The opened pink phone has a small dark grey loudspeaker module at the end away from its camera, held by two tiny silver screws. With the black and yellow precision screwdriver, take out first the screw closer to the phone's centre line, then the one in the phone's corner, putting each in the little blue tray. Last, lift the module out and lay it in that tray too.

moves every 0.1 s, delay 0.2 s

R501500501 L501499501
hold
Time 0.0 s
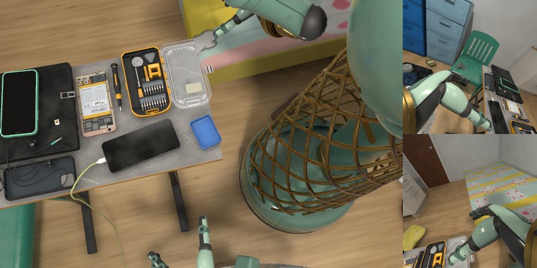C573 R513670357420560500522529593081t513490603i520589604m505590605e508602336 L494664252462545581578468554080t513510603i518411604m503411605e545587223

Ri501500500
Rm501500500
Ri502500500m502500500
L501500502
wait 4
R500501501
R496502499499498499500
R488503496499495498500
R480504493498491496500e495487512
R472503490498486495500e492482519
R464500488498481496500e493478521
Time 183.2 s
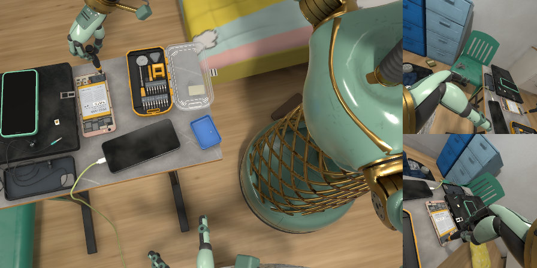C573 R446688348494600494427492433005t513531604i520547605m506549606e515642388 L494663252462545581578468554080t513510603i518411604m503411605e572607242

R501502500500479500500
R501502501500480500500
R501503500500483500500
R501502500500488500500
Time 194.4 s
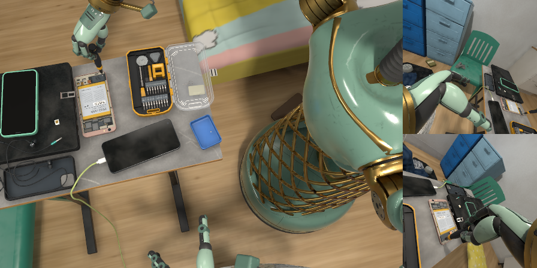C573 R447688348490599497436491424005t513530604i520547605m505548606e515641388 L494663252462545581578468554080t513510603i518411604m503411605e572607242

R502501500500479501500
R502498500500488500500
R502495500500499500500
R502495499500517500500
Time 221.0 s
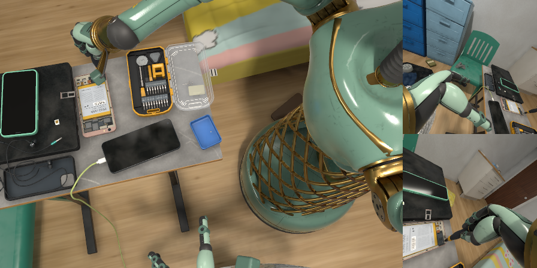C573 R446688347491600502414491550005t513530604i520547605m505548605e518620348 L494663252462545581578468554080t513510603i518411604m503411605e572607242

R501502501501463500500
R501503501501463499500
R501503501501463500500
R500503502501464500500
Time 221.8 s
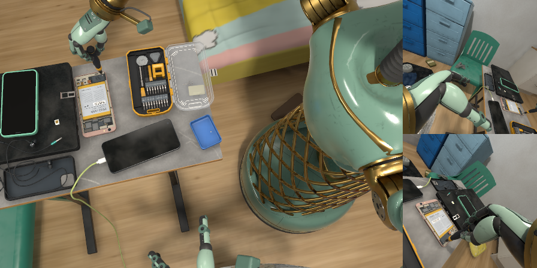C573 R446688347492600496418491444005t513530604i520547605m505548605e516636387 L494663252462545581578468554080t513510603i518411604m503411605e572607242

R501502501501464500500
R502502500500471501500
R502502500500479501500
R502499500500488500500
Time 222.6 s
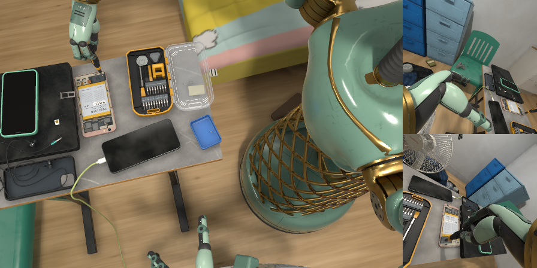C573 R446687348495600494458492410005t513530604i520547605m505548606e509646381 L494664252462545581578468554080t513510603i518411604m503411605e573607242

R503499500499531500500
R502500498499536500500e511478504
R502500497498539500500
R503500497497539500500
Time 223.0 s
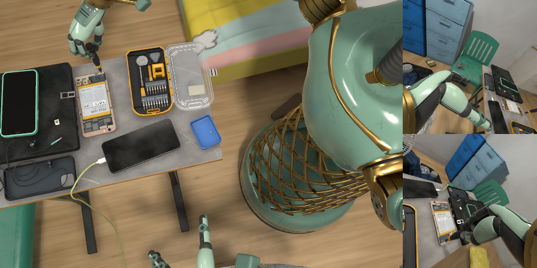C573 R446687348492600496421491440005t513530604i520547605m505548606e516637388 L494663252462545581578468554080t513510603i518411604m503411605e573607242

R503500498498539500500
R502500500498542499500
R501499501498546500500e502479428
R500499500498549500500
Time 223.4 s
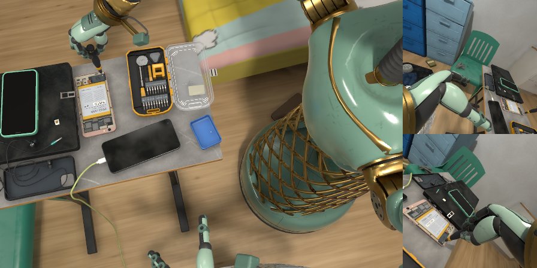C573 R447687347491600499401491496005t513530604i520547605m505548606e519620369 L494663252462545581578468554080t513510603i518411604m503411605e573607242

R500499499498550500500
R501501500498549500500
R501501500499548500500
R501502499499535500500
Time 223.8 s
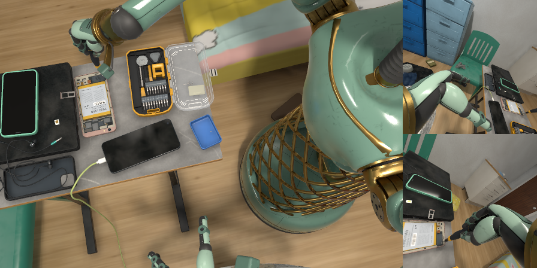C573 R446686347491600503424491565005t513530604i520547605m505548606e517622346 L494664251462545581578468554080t513510603i518411604m503411605e573607242

R502503499499515500500
R503502501
hold
hold
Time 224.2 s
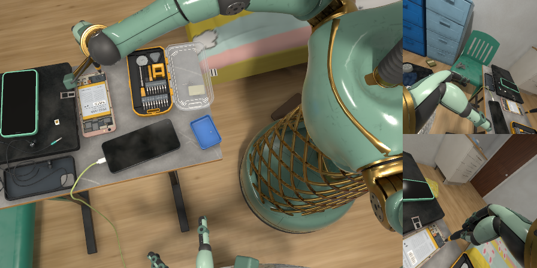C573 R446687347492600505449492586005t513530604i520547605m505548606e514628341 L494664251462545581578468554080t513510603i518411604m503411605e573607242

R501501501
hold
hold
hold
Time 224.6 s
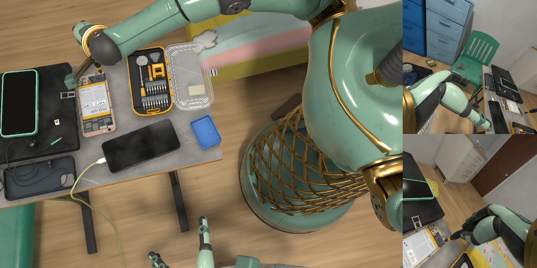C573 R446688347492600505448492585005t513530604i520547605m505548606e514629341 L494664251462545581578468554080t513510603i518411604m503411605e573607242

hold
hold
R501501501
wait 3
R502500502
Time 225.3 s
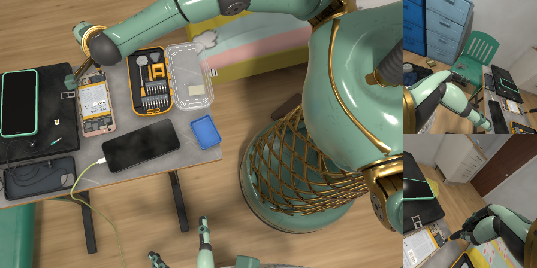C573 R446688347492600505448492585005t513530604i520547605m505548606e514629341 L494664252462545581578468554080t513510603i518411604m503411605e573607242

hold
R502500501
R502500501
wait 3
R502501501
hold
R501502501500499500500
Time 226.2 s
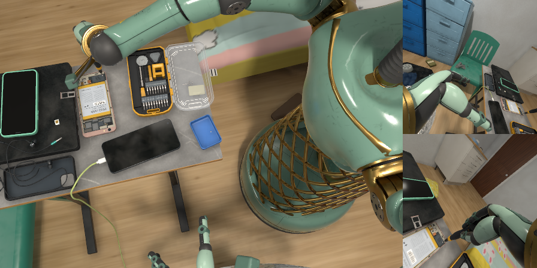C573 R446688347492600505448492585005t513530604i520547605m505548606e514628341 L494664252462545581578468554080t513510603i518411604m503411605e573607242

R501502501500493500500
R501502501500485500500e503490509
R501501502501476500500
R501501502501468500500
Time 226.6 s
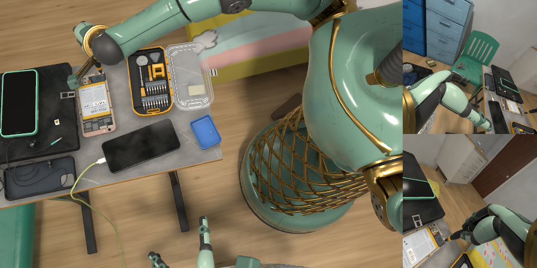C573 R446688347492600505442492581005t513530604i520547605m505548605e515626343 L494663251462545581578468554080t513510603i518411604m503411605e573607242

R502502502501465500500
R502502501501465500500
R502501501501466500500
R501502502501466500500e499500540
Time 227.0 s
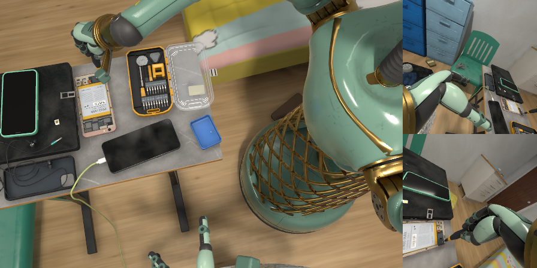C573 R447688347490599502411490545005t513530604i520547605m505548605e519618351 L494663252462545581578468554080t513510603i518411604m503411605e572607242

R501502502501465499500
R501502502500465499500
R500502502500465500500
R500502502501466500500
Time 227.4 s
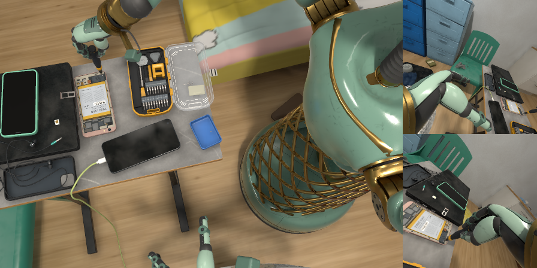C573 R447688347491600499401491493005t513530604i520547605m505548605e519621372 L494663251462545581578468554080t513510603i518411604m503411605e572607242

R499502503501466500500
R500501504501467500500
R501501503501472500500
R501501501500480500500
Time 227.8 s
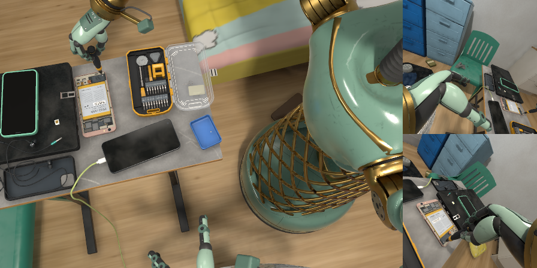C573 R446688347492600496417491445005t513530604i520547605m505548605e516638388 L494663252462545581578468554080t513510603i518411604m503411605e572607242

R502500501500489500500
R502498500
R502496500
R502495500
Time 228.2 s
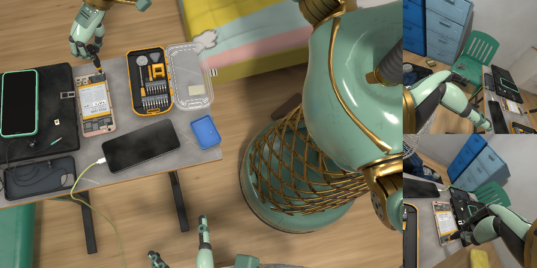C573 R446688348493600494434491425005t513530604i520547605m505548606e514642387 L494664252462545581578468554080t513510603i518411604m503411605e573607242

hold
hold
hold
hold
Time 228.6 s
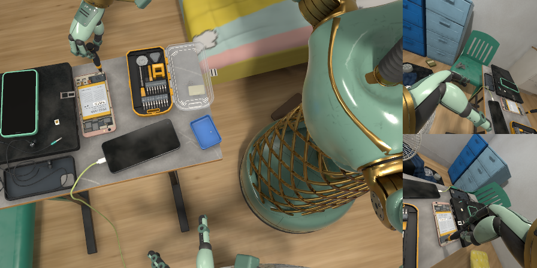C573 R446687348493600494434491426005t513530604i520547605m505548606e514641387 L494663252462545581578468554080t513510603i518411604m503411605e573607242

hold
R502499498
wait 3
R502490500499501500500
R503482499498502499500
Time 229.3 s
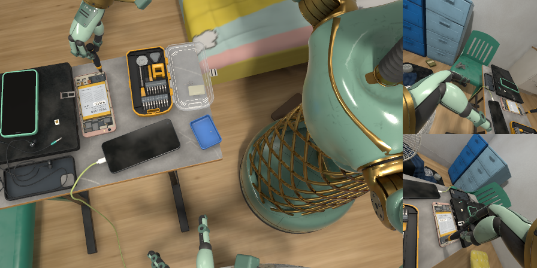C573 R446686347493600494434491425005t513530604i520547605m505548606e514641387 L494663252462545581578468554080t513510603i518411604m503411605e573607242

R505488495494505497500
R506499493491508495500
R507505492489509493500
R508506491488510492500
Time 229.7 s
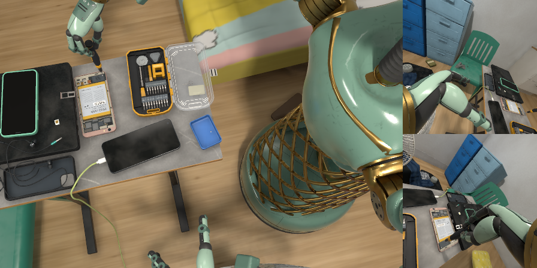C573 R448682346497599487428488432005t513530604i520547605m505548606e516640388 L494663252462545581578468554080t513510603i518411604m503411605e573607242

R508506492489511493500
R508505492489511493500
R508505492488510493500
R508506491488510493500
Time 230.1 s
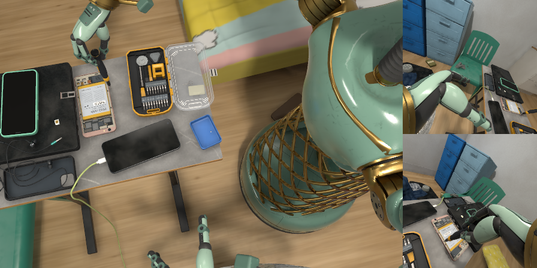C573 R451685341504595469417487447005t513530604i520547605m505548606e517641391 L494663252462545581578468554080t513510603i518411604m503411605e573607242

R508506491488511493500
R509506492489510493500
R509505492489510493500
R508505491489510493500
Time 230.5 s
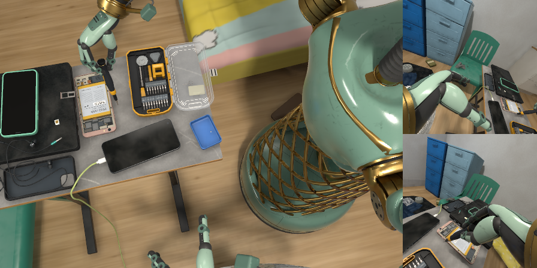C573 R454687337508587452408488463005t513530604i520547605m505548606e519642394 L494663252462545581578468554080t513510603i518411604m503411605e573607242

R508506491489510493500
R508507493490509494500
R506509495493506496500
R504512496495504497500
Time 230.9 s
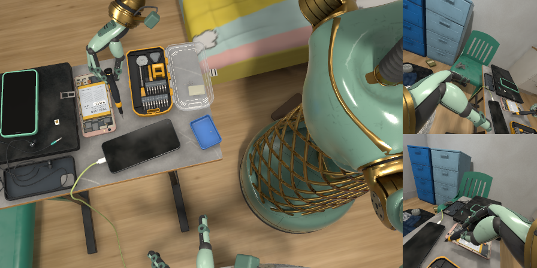C573 R457690333508577437402493479005t513530604i520547605m505548606e520642395 L494663252462545581578468554080t513510603i518411604m503411605e573607242

R503514497
R502513499
R501508500500501500500
hold
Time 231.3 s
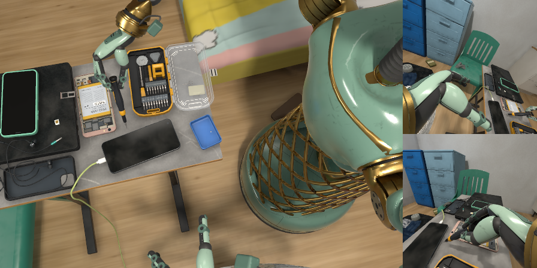C573 R458696332508574433402495483005t513530604i520547605m505548606e519646395 L494663252462545581578468554080t513510603i518411604m503411605e573607242

hold
hold
R500504504503498499500t501508498m499495498
R499509507507497498500t501507498i500497498m499496498
